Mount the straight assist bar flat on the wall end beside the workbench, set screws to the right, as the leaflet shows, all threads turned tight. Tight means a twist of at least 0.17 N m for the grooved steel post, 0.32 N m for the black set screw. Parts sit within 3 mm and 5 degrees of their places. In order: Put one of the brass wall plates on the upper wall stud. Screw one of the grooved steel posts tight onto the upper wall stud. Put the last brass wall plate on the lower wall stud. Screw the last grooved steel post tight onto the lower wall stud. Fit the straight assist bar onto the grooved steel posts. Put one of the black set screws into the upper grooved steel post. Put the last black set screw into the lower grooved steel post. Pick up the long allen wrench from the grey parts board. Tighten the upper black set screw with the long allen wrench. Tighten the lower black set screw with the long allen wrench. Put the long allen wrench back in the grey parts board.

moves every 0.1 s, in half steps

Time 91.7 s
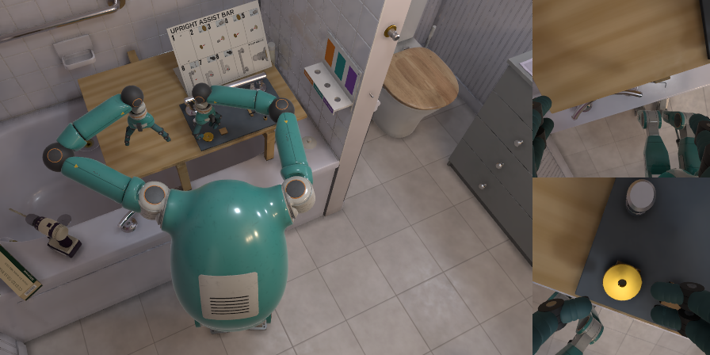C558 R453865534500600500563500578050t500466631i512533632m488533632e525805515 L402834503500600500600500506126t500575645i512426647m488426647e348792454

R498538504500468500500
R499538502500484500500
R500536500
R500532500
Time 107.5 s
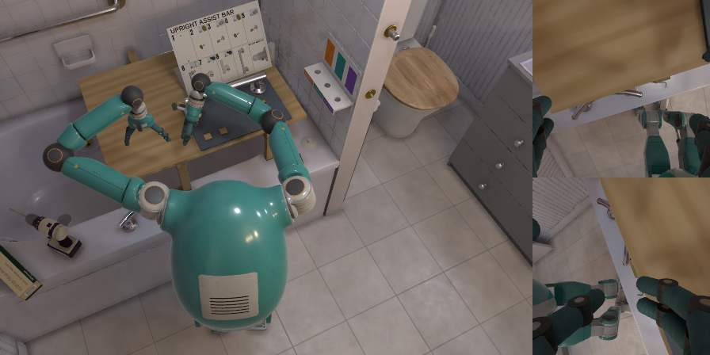C558 R434853519474586457497544590030t500476646i512522646m488522647e515818514 L402834503500600500600500506126t500575645i512426647m488426647e348792454

R508512616540542452500
R520494608540538462500
R524484593535532473500
R525484575531526483500
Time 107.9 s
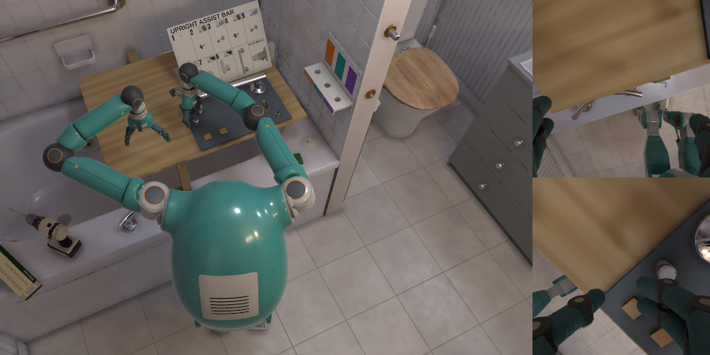C558 R437854540493599484529517594030t500476646i512523646m488522647e501806507 L402834503500600500600500506126t500575645i512426647m488426647e348792454

R521496554522518488500
R512510533514512493500
R505514515508506497500
hold
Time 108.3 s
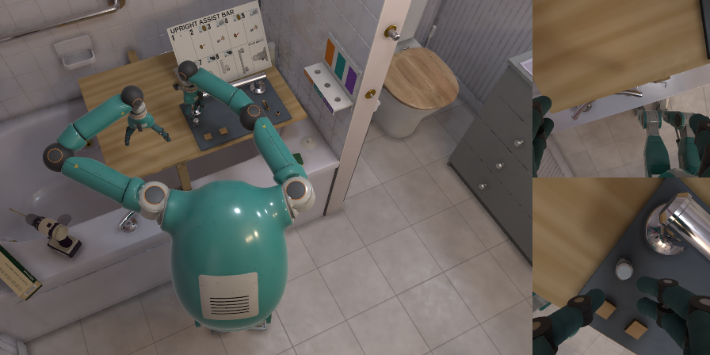C558 R440854551501600500541500591030t500476646i512522646m488522647e500804506 L402834503500600500600500506126t500575645i512426647m488426647e348792454

R502502501
hold
hold
R497512503
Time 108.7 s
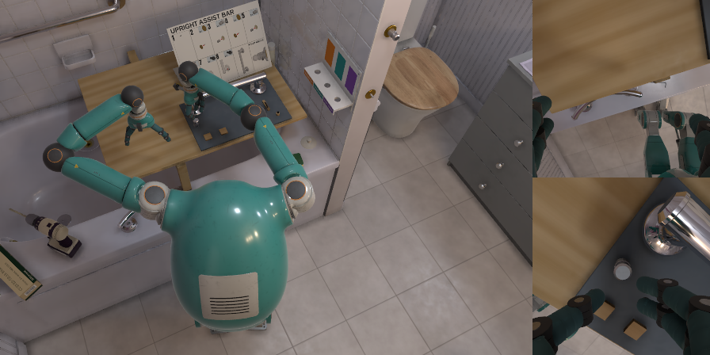C558 R441854551501600500541500591030t500476646i512522646m488522647e500804507 L402834503500600500600500506126t500575645i512426647m488426647e348792454

R491528505
R490540504
R493542506
R496542505
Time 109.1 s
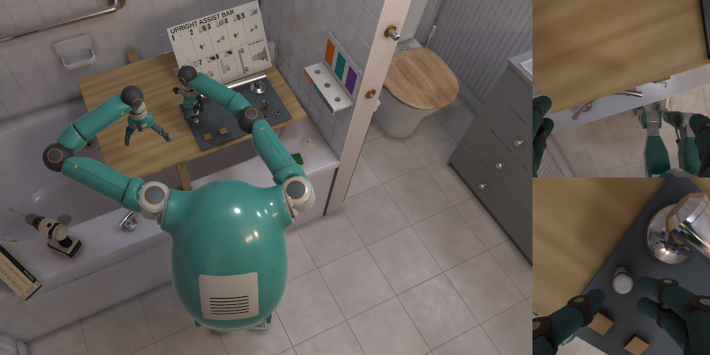C558 R439862552500600500541500591030t500476646i512522646m488522647e497808506 L402834503500600500600500506126t500575645i512426647m488426647e348792454

R499542502
R500538500
R500534500
R500524500
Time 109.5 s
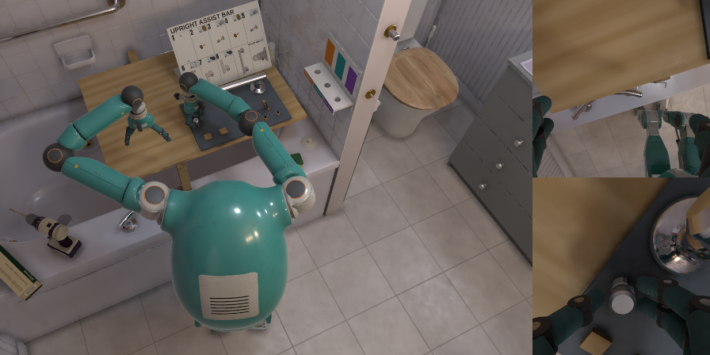C558 R439870552501600500541500591030t500476646i512522646m488522647e498813506 L402834503500600500600500506126t500575645i512426647m488426647e348792454

hold
hold
Rt500501500i500499500m500499500
Rt500506500i500495500m500495500
hold
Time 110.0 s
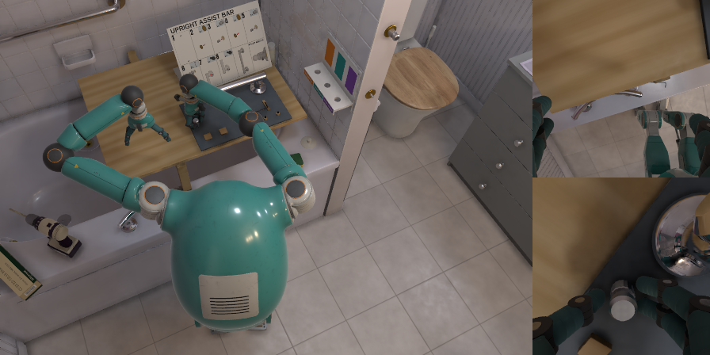C558 R439871552500600500541500591027t500477646i512522646m488521647e498814506 L402834503500600500600500506126t500575645i512426647m488426647e348792454

Rt500506500i500495500m500495500
Rt500506500i500495500m500495500
Rt500506500i500495500m500495500
Rt500500499i500495500m500499500
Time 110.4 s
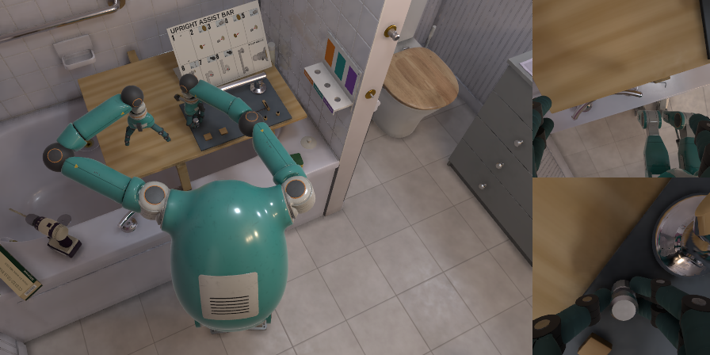C558 R439871552500600500541500591017t500483646i512516647m488517647e498814506 L402834503500600500600500506126t500575645i512426647m488426647e348792454

Rt500505498i500498499m500496499
Rt500511495i500493497m500491496
Rt500518493i500490496m500488495
Rt500514495i500492497m500490496
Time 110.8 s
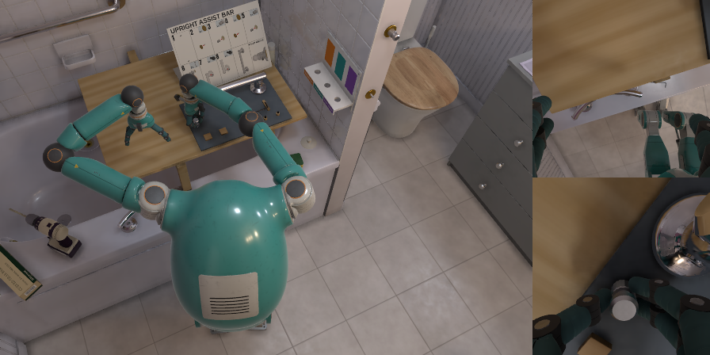C558 R439871552500600500541500591014t500484645i512515646m488516647e498814506 L402834503500600500600500506126t500575645i512426647m488426647e348792454

hold
Ri500491497
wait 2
R500488500
R502474496497498503500
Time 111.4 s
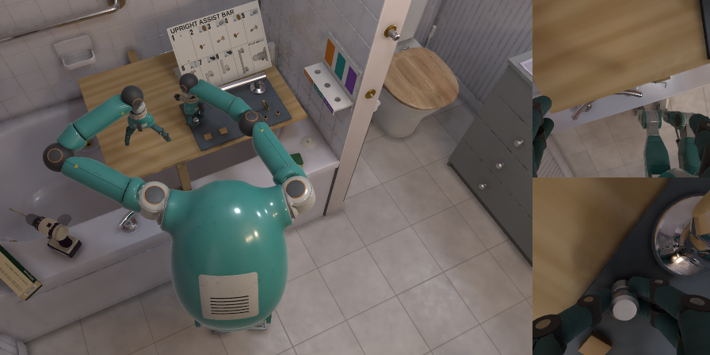C558 R439871552500600500541500591014t500484645i512515646m488516647e498813506 L402834503500600500600500506126t500575645i512426647m488426647e348792454

R500454489492496508500
R500436478487490516500
R506414466481480531500t500514494i500490496m500488496
R518398458474470546500t500516493i500488495m500487495
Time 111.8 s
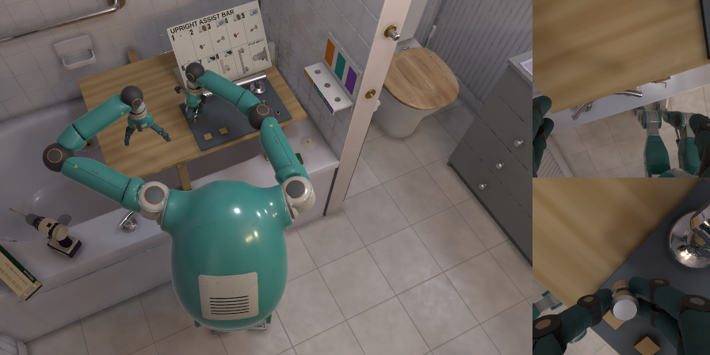C558 R439854546484598487530517594014t500484645i512515646m488516647e507809510 L402834503500600500600500506126t500575645i512426647m488426647e348792454

R539388460478466552500t500517493m500486495
R555384467486468555500
R574388475497472553500i500488495
R587396478505476550500
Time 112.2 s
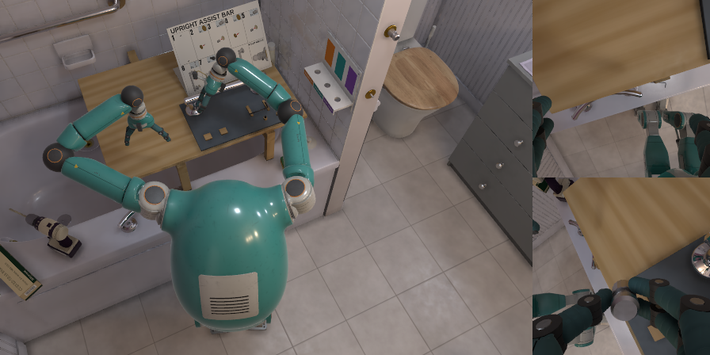C558 R451830539452584474499529596014t500485645i512515646m488516647e533809516 L402834503500600500600499506126t500575645i512426647m488426647e348792454

R597404480512480544500
R606414480516484539500
R611426477521488537500
R617436473527490535500
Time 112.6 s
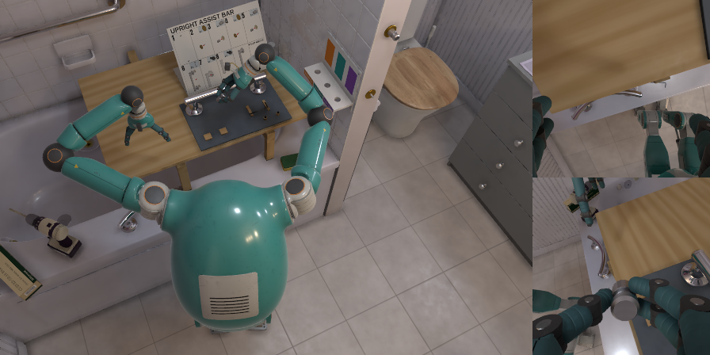C558 R474812535432570480482511598014t500485645i512515646m488516647e560812513 L402834503501600500600499506126t500575645i512426647m488426647e348792454

R623446469531492530500
R625458466531496528500
R624470463535502525500
R623482460536506522500e622526400
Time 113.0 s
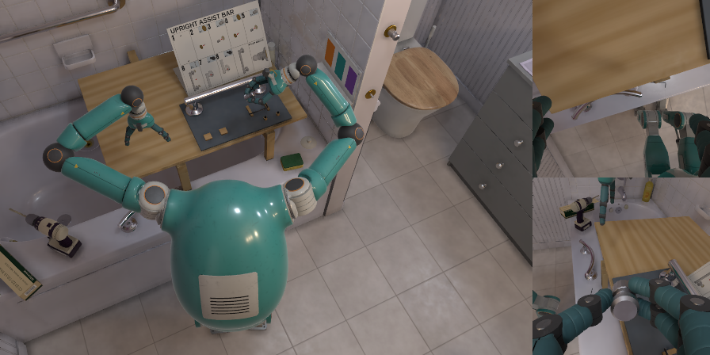C558 R497803529420559493482486597014t500485645i512515646m488516647e588819499 L402834503501600500600499506126t500575645i512426647m488426647e348792454

R611492462532508516500e608520392
R595500466528508512500
R579508472524510510500
R571512476521510507500
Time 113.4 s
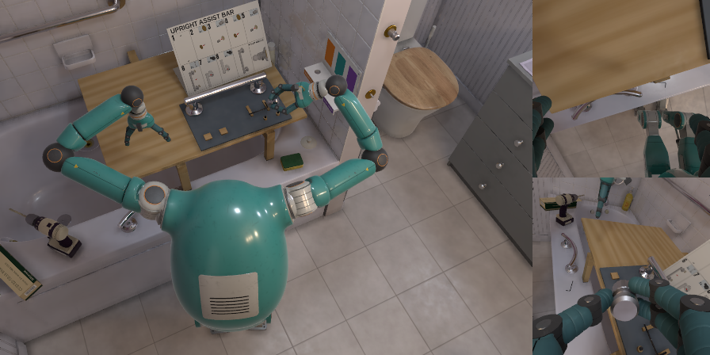C558 R520803521414549514492461592014t500485645i512515646m488516647e607824477 L402834503501600500600499506126t500575645i512426647m488426647e348792454

R567512476519512506500
R568514477519514506500
R578520474519520506500
R591526473519526506500
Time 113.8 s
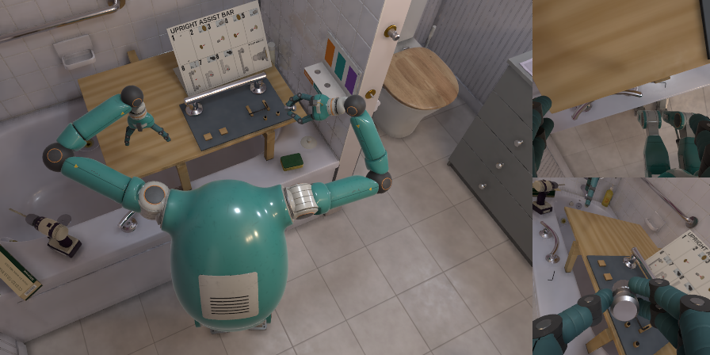C558 R537806516415542532506447585014t500485645i512515646m488516647e612838463 L402834503501600500600499506126t500575645i512426647m488426647e348792454

R606530469520532504500
R618528467520538504500
R626520473519540506500
R630514481516538509500
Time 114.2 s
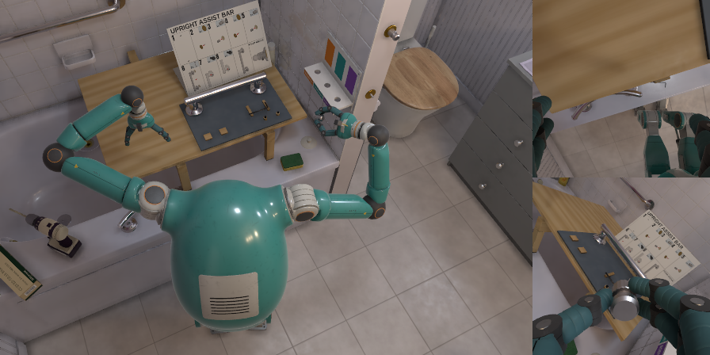C558 R559811511425534557527437573014t500485645i512515646m488516647e609859448 L402834503500600500600499506126t500575645i512426647m488426647e348792454

R632508495511536515500
R634506511507532525500
R633512530504528532500
R627522545502524536500
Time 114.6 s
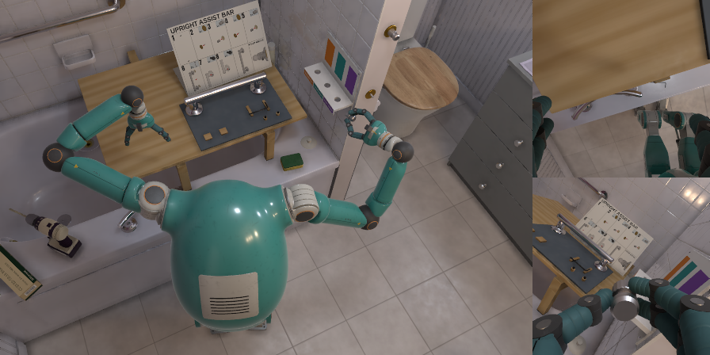C558 R591813514438516577557441558014t500485645i512515646m488516647e605868441 L402834503500600500600500506126t500575645i512426647m488426647e348792454

R619536552499522539500
R614548554497522538500
R601554553497522533500
R585554551497520527500
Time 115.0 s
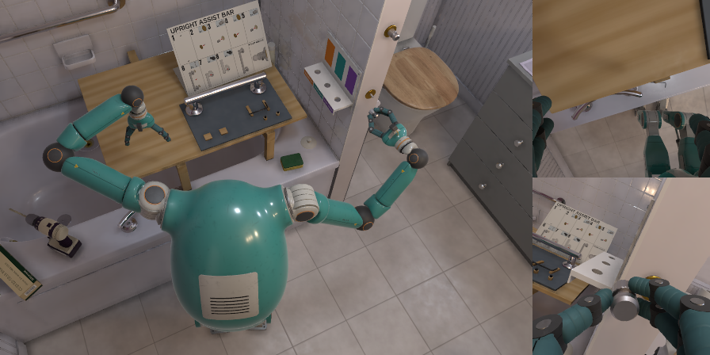C558 R615823524449503586578459548014t500485645i512515646m488516647e602872443 L402834503500600500600500506126t500575645i512426647m488426647e348792454

R564550549495518522500
R543540546495516517500
R522522542498510510500
R506506533498506504500
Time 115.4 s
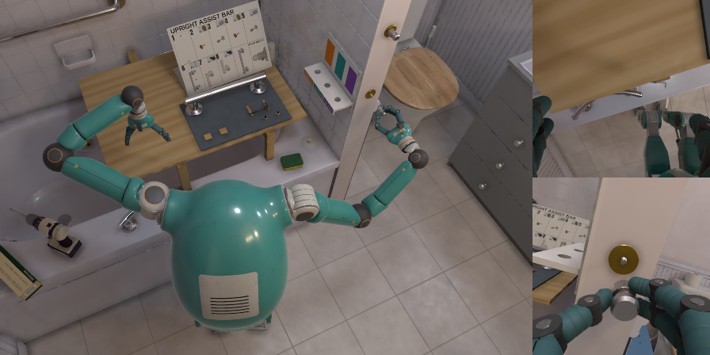C558 R623830534457500590585468541014t500485645i512515646m488516647e600874446 L402834503500600500600500506126t500575645i512426647m488426647e348792454

R499500519499502502500
hold
hold
hold
R491488507500502500500e498502510
